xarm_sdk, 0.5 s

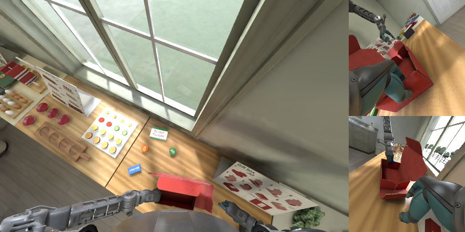R -42 -288 134, -6 22 -97, 70 71 12, 27, tips 15 17 124, 15 76 125, 6 43 74, -10 40 66. L 28 112 51, 19 -16 -97, 14 98 -13, 0, tips 15 -33 123, 17 -52 125, 7 -45 63, -10 -43 55. Base. Head 0 69. Camera 216 0 964, 36 0 -93, 0 -100 0
right.set_servo_cartesian([-42.4, -288.1, 134.1, 173.1, -11.2, 136.9])
right.set_gripper_position(243)
right.move_thumb(14.9, 17.5, 124.0)
right.move_index(15.4, 76.4, 125.2)
right.move_middle(5.7, 43.4, 73.8)
right.move_ring(-10.4, 40.4, 65.8)
left.set_servo_cartesian([28.4, 111.5, 51.3, -172.2, 12.0, 173.6])
left.set_gripper_position(3)
left.move_thumb(14.8, -33.1, 123.4)
left.move_index(16.7, -51.5, 124.7)
left.move_middle(6.6, -45.3, 62.8)
left.move_ring(-9.8, -43.3, 55.4)
base.move(0.0, 0.0, 0.0)
head.move(0.0, 68.7)

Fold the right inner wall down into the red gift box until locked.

right.set_servo_cartesian([-43.9, -272.4, 79.6, 164.6, -20.1, 131.6])
right.set_gripper_position(262)
right.move_thumb(15.2, 16.1, 124.0)
right.move_index(15.3, 78.1, 125.3)
right.move_middle(5.5, 43.5, 74.1)
right.move_ring(-9.6, 40.4, 65.7)
left.set_servo_cartesian([29.3, 113.9, 45.9, -172.4, 12.0, 173.6])
left.set_gripper_position(0)
left.move_thumb(16.9, -52.1, 117.4)
left.move_index(20.2, -33.3, 116.4)
left.move_middle(6.6, -45.2, 63.9)
left.move_ring(-9.8, -42.8, 55.8)
base.move(0.1, 0.0, 0.0)
head.move(0.0, 68.6)
